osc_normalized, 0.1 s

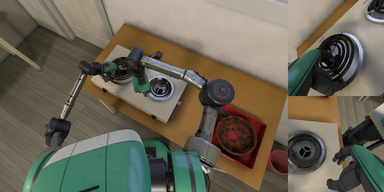R 451 -76 180, 34 14 -93, -88 -29 -37, 46, tips 15 16 124, 24 77 126, 6 77 125, -10 40 66, -21 39 59. L 557 99 91, -8 1 -100, -75 66 6, 29, tips 15 -25 123, 23 -73 124, 6 -65 124, -10 -43 56, -22 -42 51. Base. Camera 129 -112 888, 35 4 -94, -3 -100 -6

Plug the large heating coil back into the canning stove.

[0.000, 0.000, 0.000, 0.000, 0.000, 0.000, 0.05, 0.000, 0.000, 0.000, 0.000, 0.000, 0.000, 0.000, 0.000, 0.000, 0.000, 0.000, 0.000, 0.000, 0.000, 0.000, -0.004, -0.002, -0.003, -0.003, -0.016, -0.014, 0.42, -0.007, 0.032, 0.000, 0.000, -0.032, 0.000, 0.000, -0.013, 0.000, 0.000, 0.000, 0.000, 0.000, 0.000, 0.000, 0.000, 0.000, 0.000]
